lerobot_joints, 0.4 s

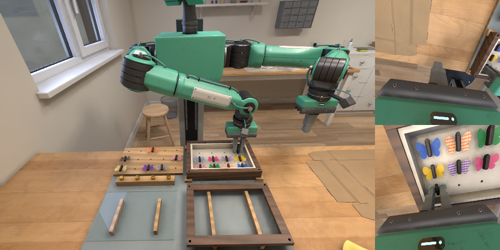R joints 95 -9 -108 87 96 -72 95, 456 189 49, 0 0 -100, 0 -100 0, 14. L joints 86 76 -80 116 -89 95 -139, 488 412 164, 1 0 -100, 1 -100 0, 0. Torso joints 584. Base. Camera 1024 -4 528, -85 -2 -53, 0 100 -3
{"right_j1.pos": 95.2, "right_j2.pos": -9.3, "right_j3.pos": -107.8, "right_j4.pos": 87.1, "right_j5.pos": 96.3, "right_j6.pos": -71.6, "right_j7.pos": 94.6, "right_grip.pos": 13, "left_j1.pos": 86.0, "left_j2.pos": 75.6, "left_j3.pos": -80.4, "left_j4.pos": 115.8, "left_j5.pos": -88.7, "left_j6.pos": 95.2, "left_j7.pos": -139.0, "left_grip.pos": 0, "t1.pos": 583.5, "forward.pos": 0.0, "left.pos": 0.0, "turn_left.pos": 0.0}

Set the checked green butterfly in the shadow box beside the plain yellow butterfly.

{"right_j1.pos": 96.8, "right_j2.pos": -8.9, "right_j3.pos": -107.0, "right_j4.pos": 87.7, "right_j5.pos": 97.7, "right_j6.pos": -72.2, "right_j7.pos": 94.5, "right_grip.pos": 13, "left_j1.pos": 85.9, "left_j2.pos": 75.5, "left_j3.pos": -80.5, "left_j4.pos": 115.8, "left_j5.pos": -88.9, "left_j6.pos": 95.1, "left_j7.pos": -139.0, "left_grip.pos": 0, "t1.pos": 584.9, "forward.pos": 0.0, "left.pos": 0.2, "turn_left.pos": 0.0}
